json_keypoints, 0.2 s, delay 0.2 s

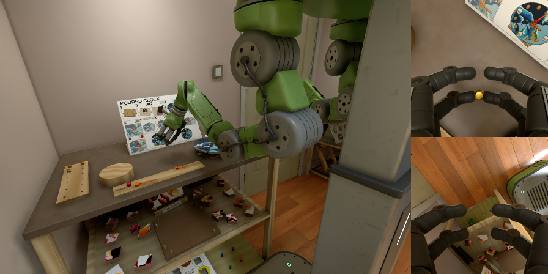R 368 -415 848, 0 0 -100, -86 51 0, 30, tips 18 -23 131, 18 23 131, -18 23 131, -18 -23 131. L 532 302 920, 40 31 -87, 61 -79 0, 9, tips 19 12 131, 18 -12 130, -18 -12 131, -18 12 130. Base. Camera -230 537 1211, 81 -47 -34, -51 -86 -5
{"right": {"points": [368.2, -415.4, 968.1, 390.0, -427.9, 848.1, 347.0, -402.6, 848.0], "thumb": [18.4, -22.8, 130.7], "index": [18.4, 23.0, 130.5], "middle": [-18.4, 22.9, 130.5], "ring": [-18.4, -22.8, 130.7]}, "left": {"points": [484.3, 265.9, 1024.4, 540.6, 291.1, 920.5, 523.2, 313.8, 920.5], "thumb": [18.9, 12.4, 130.8], "index": [18.4, -12.2, 130.4], "middle": [-18.4, -12.4, 130.8], "ring": [-18.4, 12.4, 130.4]}, "base": [0.0, 0.0, 0.000]}

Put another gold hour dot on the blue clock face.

{"right": {"points": [368.1, -415.4, 968.1, 389.9, -428.0, 848.2, 346.9, -402.7, 848.1], "index": [18.4, 23.1, 130.2], "middle": [-18.4, 23.0, 130.3], "ring": [-18.4, -22.3, 130.9]}, "left": {"points": [421.8, 190.0, 1026.6, 481.3, 205.3, 922.6, 467.9, 230.7, 922.6], "thumb": [18.9, 12.1, 130.9], "index": [18.4, -12.4, 130.5], "middle": [-18.4, -8.4, 128.8], "ring": [-18.4, 8.5, 128.6]}}
